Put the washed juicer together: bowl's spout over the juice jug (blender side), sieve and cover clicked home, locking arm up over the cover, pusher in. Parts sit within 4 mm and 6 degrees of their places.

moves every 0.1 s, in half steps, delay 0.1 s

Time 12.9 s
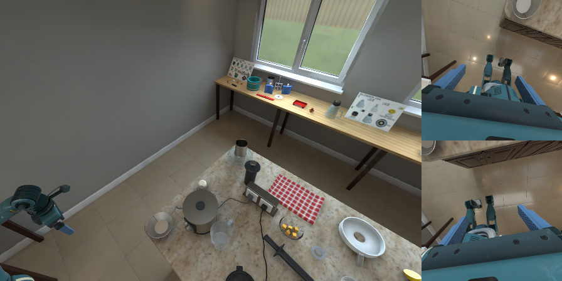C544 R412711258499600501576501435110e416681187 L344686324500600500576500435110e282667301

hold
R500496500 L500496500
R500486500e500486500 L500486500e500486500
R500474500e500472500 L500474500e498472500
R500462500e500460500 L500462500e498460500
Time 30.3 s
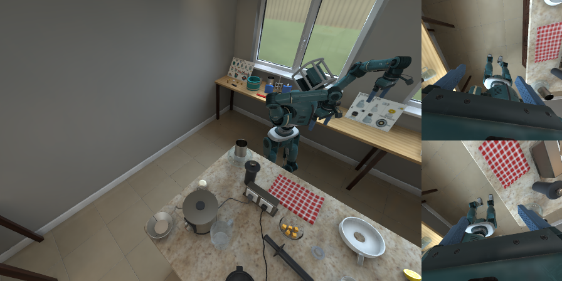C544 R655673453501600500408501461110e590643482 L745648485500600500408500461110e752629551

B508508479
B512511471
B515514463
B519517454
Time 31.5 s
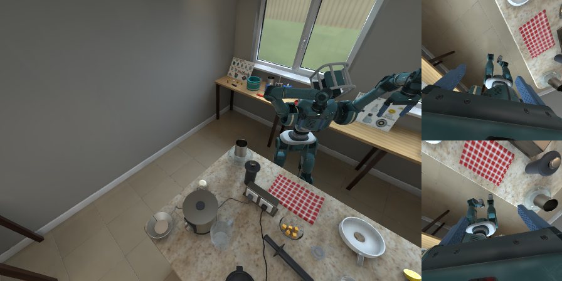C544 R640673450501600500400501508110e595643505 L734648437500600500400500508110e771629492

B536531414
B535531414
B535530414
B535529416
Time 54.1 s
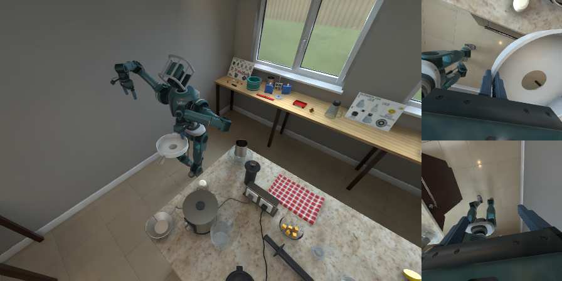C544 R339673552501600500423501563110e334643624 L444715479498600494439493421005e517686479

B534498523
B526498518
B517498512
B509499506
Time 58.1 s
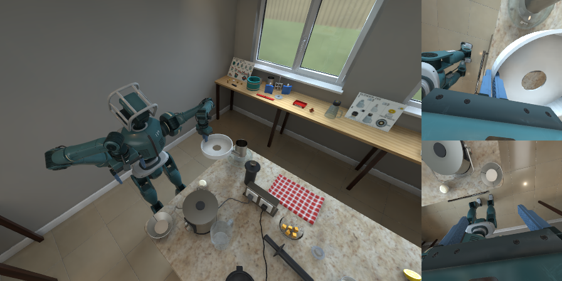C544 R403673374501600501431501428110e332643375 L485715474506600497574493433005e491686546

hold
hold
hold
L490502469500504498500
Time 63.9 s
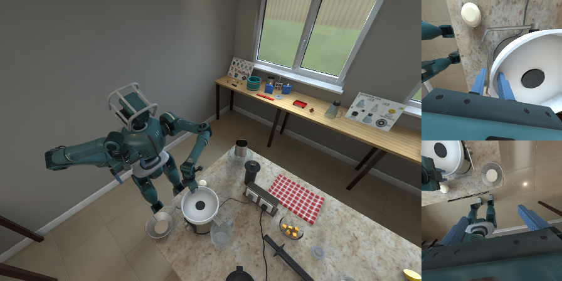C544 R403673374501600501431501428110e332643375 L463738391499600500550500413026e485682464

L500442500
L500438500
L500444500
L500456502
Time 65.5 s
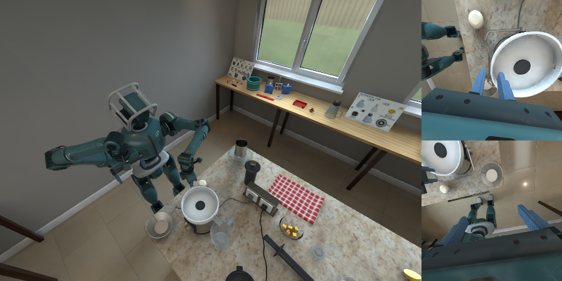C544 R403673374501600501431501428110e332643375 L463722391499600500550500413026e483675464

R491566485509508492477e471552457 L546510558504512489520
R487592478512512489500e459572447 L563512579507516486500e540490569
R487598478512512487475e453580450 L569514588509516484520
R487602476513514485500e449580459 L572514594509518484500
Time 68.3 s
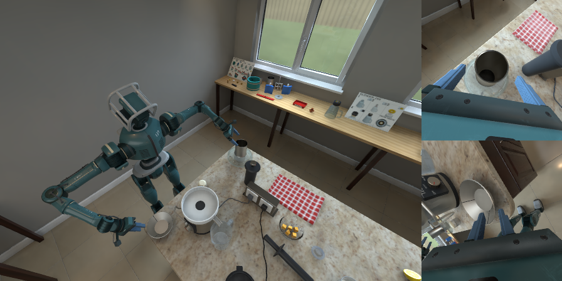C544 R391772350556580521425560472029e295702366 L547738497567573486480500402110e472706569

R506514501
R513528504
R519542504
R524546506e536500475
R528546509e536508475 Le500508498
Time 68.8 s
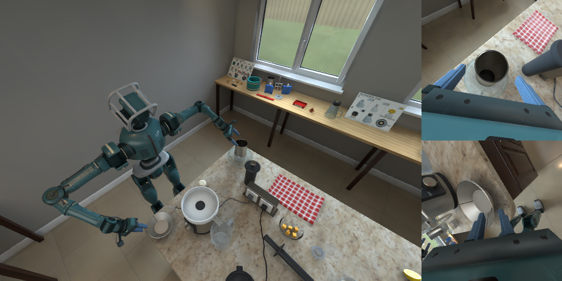C544 R394778350556580521425560472029e301701361 L547738497567573486480500402110e472707569

R528540509e533512479 Le500496498
R522530506
R513520504
hold
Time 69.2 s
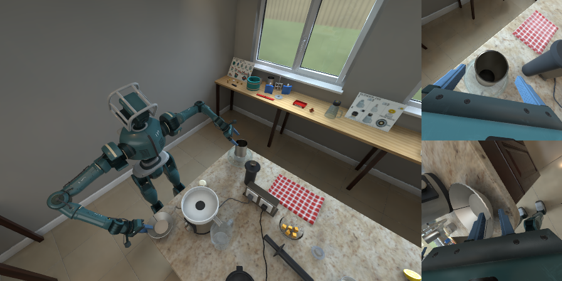C544 R399786352556580521425560472029e307703358 L547738497567573486480500402110e472706569

R500502502
hold
R500500500500500500470
R500500500
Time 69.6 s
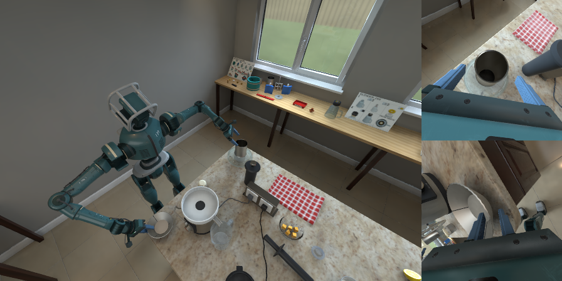C544 R400787352556580521425560472029e307703358 L547738497567573486480500402110e472706569

hold
hold
hold
hold
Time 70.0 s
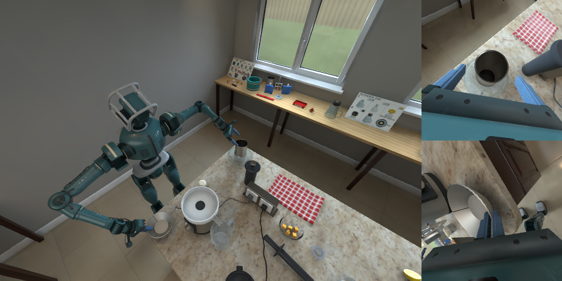C544 R400786352556580521425560472004e307703358 L547738497567573486480500402110e472706569

hold
hold
R496472499
R497436495498500502500
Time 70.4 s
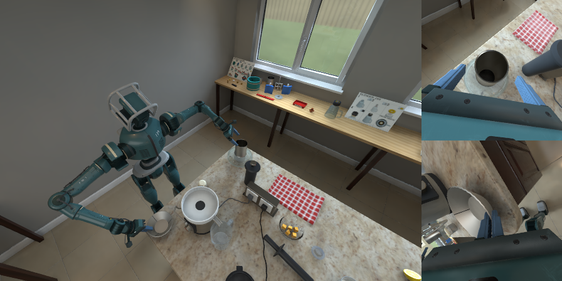C544 R400786352556580521425560473004e306703358 L547738497567573486480500402110e472706569

R504404481
R507396472502502498500
R509394462502502498500
R510396457
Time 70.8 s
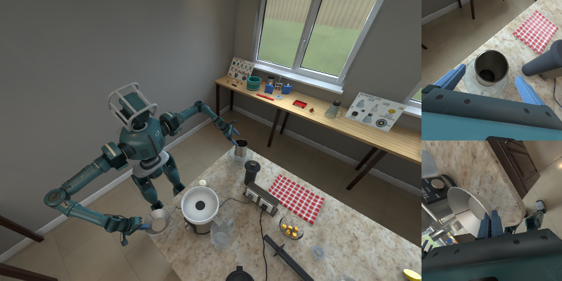C544 R400767348556580520424560473003e302700361 L547738497567573486480500402110e472706569

R510398457500502500500
R512398459
R516398458500502498500
R525400460500502498500
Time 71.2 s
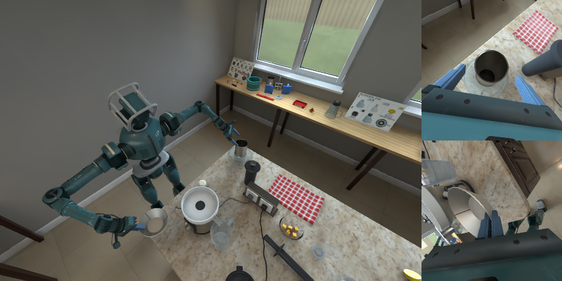C544 R402746339556581520424559474003e304698360 L547738497567573486480500402110e472706569

R545408469e546464477
R567420479500502498500
R586442491
R599464505500502500500
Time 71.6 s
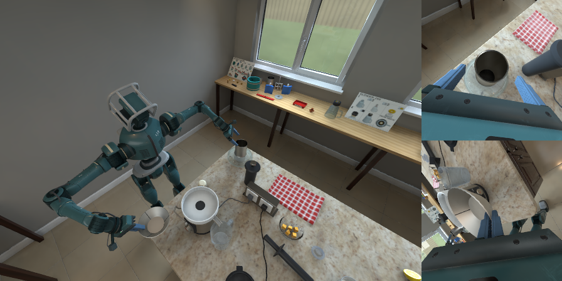C544 R413727333557580519424560475003e316690354 L547738497567573486480500402110e472706569

R607482515
R608490521500504498500
R604498530
R600498541e580482492
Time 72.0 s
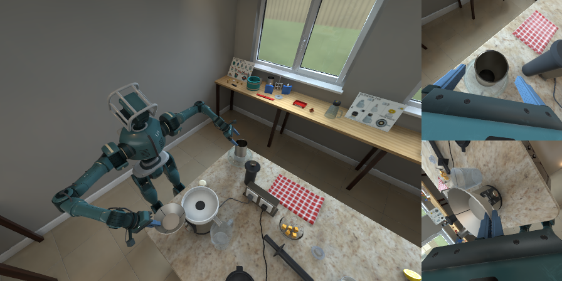C544 R435724337557581518423559476003e335685350 L547738497567573486480500402110e472706569

R591498559e571478498
R580498572500502498500e562480502
R568498586e552478506
R556500589502502498500e544480508
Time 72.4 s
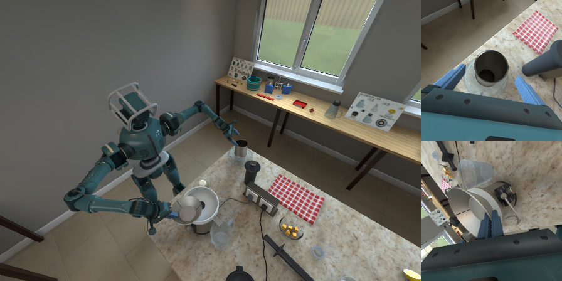C544 R454724349557580517423559477003e349681350 L547738497567573486480500402110e472706569

R544520579502502498500e538486507
R532546561
R517560533
R504558511
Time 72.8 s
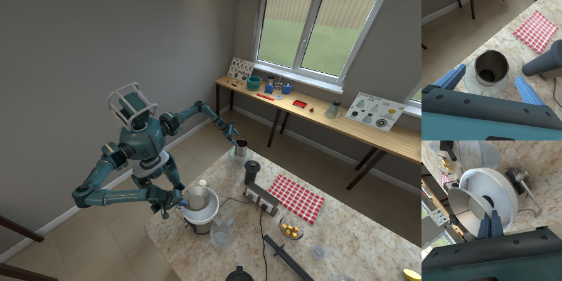C544 R462730364558580517423560478003e356680351 L547738497567573486480500402110e472706569

R500536500
hold
hold
hold
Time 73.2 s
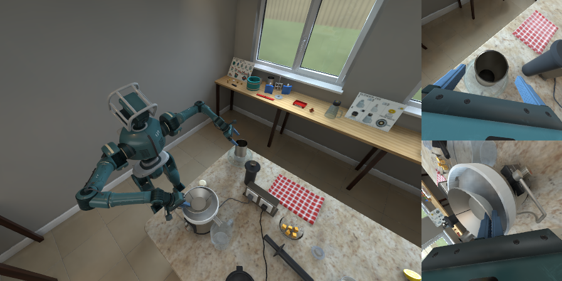C544 R463737365558580517423560478003e356682351 L547738497567573486480500402110e472706569

R500498498
R501498496502500500500
R505498495504500499500
R507498495506500499500
R507498495506502501500
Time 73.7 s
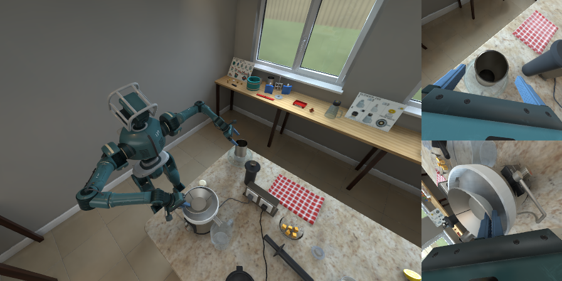C544 R463737364557580518423560479003e357683350 L547738497567573486480500402110e472706569

R505500495506500501500
R505500497
R505502497504500499500
R504502497
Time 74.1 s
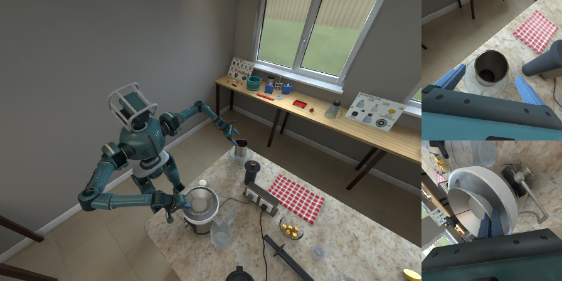C544 R464737363557580521422560481003e358684350 L547738497567573486480500402110e472706569

R500506500500500500513
hold
hold
hold
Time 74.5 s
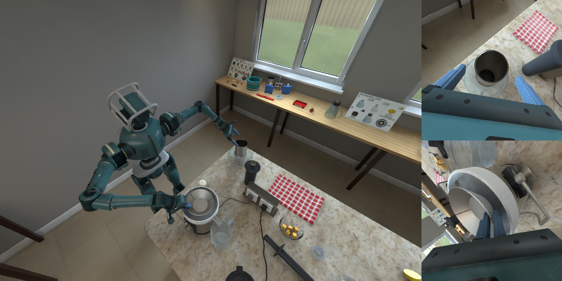C544 R465737363557580521422560481016e359685350 L547738497567573486480500402110e472706569

R498498498
R491486496
R482472493
R476460493500500502500
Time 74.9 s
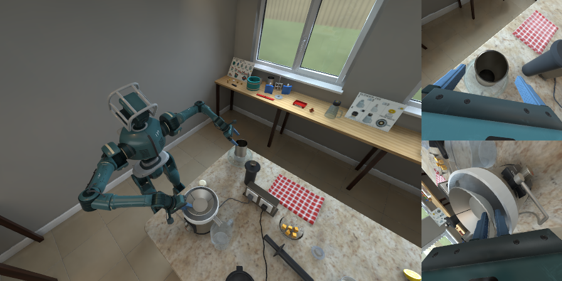C544 R464736363557580521422560482016e358684350 L547738497567573486480500402110e472706569

R478454492499500504483
R507456503496500511500
R538468515493500518500
R556494524492500520500e587464530
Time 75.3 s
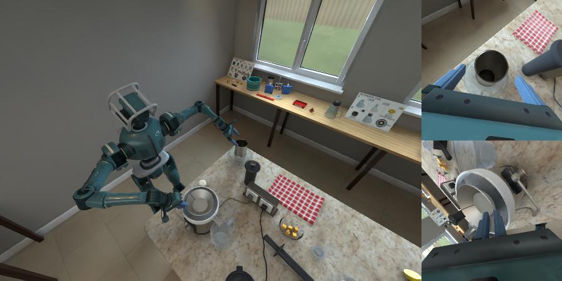C544 R462727362553583520419556481001e360679352 L547738497567573486480500402110e472706569

R557520521492500522500e590480533
R553540518492500520500
R547550519492500520500
R533554514
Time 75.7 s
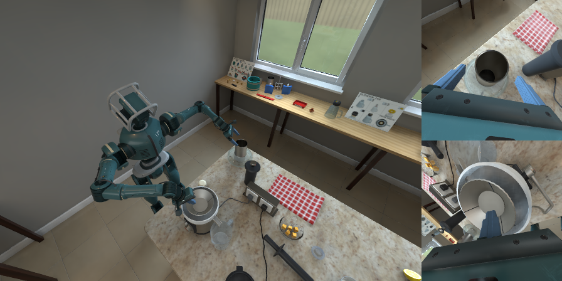C544 R473731367539591515412542478000e379677359 L547738497567573486480500402110e472707569

R520554508497500505500
R506546501
R502536500
R500528500
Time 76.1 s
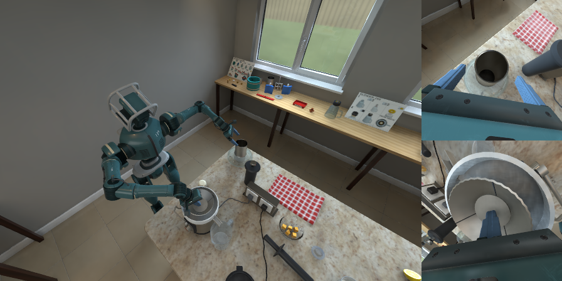C544 R477741368536593513410538477000e383681360 L547738497567573486480500402110e472706569

R500534500
R500536500
R500530500
R500516500
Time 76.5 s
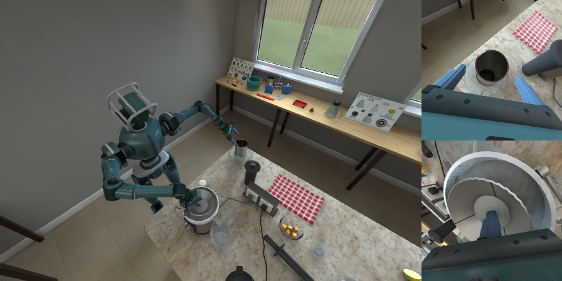C544 R477741368538592512411540477000e383681360 L546738497567573486480500402110e472706569

R498498498
R493472497
R487446494502500498512
R472434491504500491500e455470487
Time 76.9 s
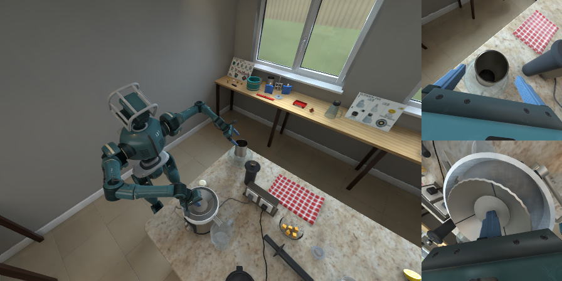C544 R477738368536592513410538477000e381679360 L547738497567573486480500402110e472707569

R458442484507500484521
R449452480509500482500
R447464478508500480500
R449488482508500480500
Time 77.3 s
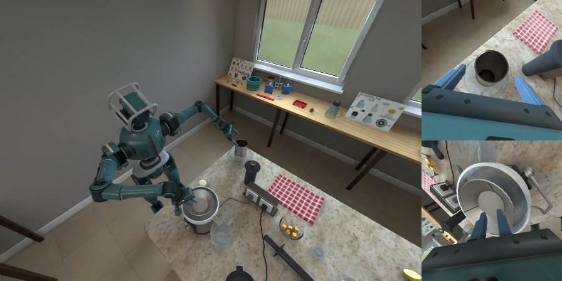C544 R468726364546587517415549479022e365676354 L547738497567573486480500402110e472706569

R454516483509500482500
R473536489506500487500
R495542497502500491500
R516542507
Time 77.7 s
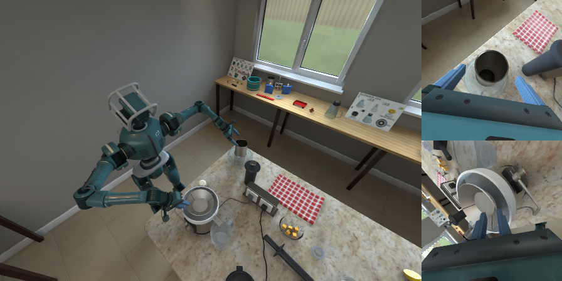C544 R460730361556580521422560482022e354682350 L547738497567573486480500402110e472706569

R522538510502500500500
R520530508e521506502
R513520504
R507508503
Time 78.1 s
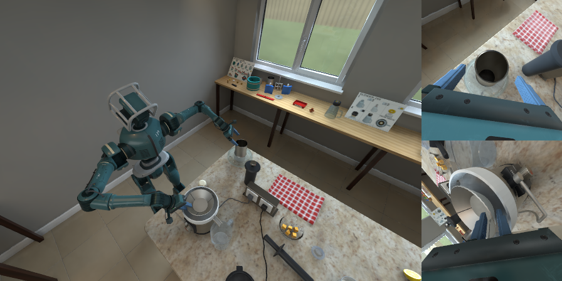C544 R464737363557580522422560482022e358684350 L547738497567573486480500402110e472706569

R502504502
hold
R500500500500500500478
hold
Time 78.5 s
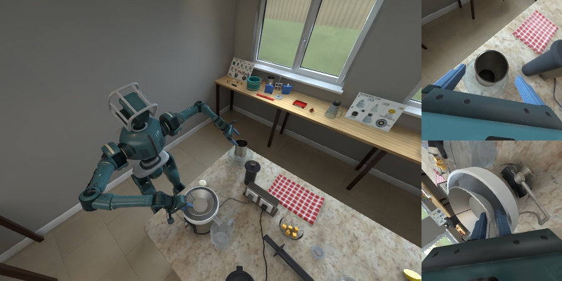C544 R465738363557580521422560482021e359685350 L547738497567573486480500402110e472706569

hold
hold
hold
hold
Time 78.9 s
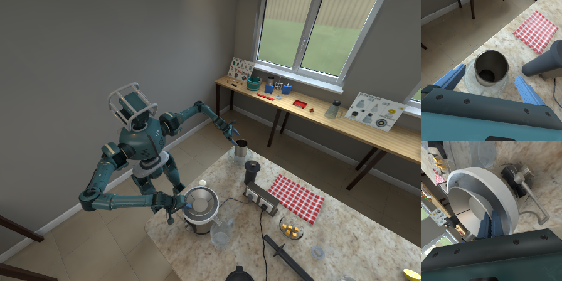C544 R465738363556580521422560483003e359684350 L547738497567573486480500402110e472706569

hold
R500496500
R500492500
hold
R500490500
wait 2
R500494500
R500498500500498498519
R500500500
hold
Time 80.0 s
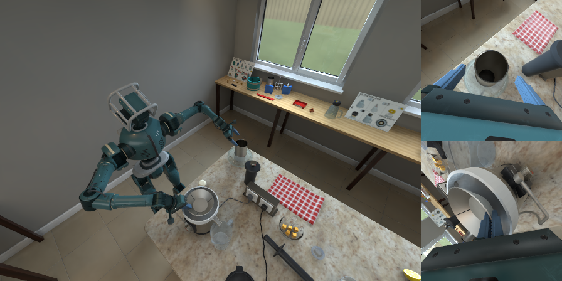C544 R465737363556580521422560482008e359684350 L547738497567573486480500402110e472706569

hold
hold
hold
R498500500
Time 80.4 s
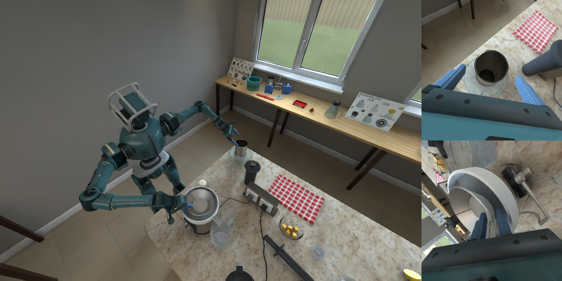C544 R465738363556580522422560482022e359685350 L547738497567573486480500402110e472706569

R491490498
R484476493
R476462491
R471452489
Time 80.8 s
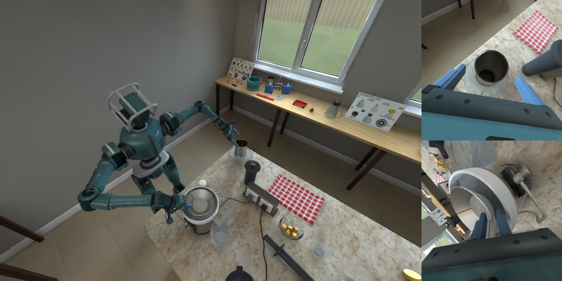C544 R462734362556580522422560482022e356683350 L547738497567573486480500402110e472706569

R469440490
R472436491500500500500
R478442492e474476505
R482456493
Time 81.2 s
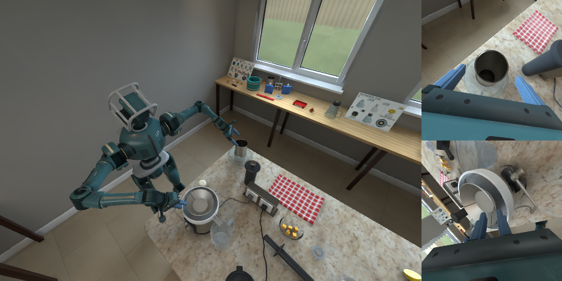C544 R456722360557580521422560482022e350679351 L547738497567573486480500402110e472706569

R491476496
R498492498
R500500500
hold
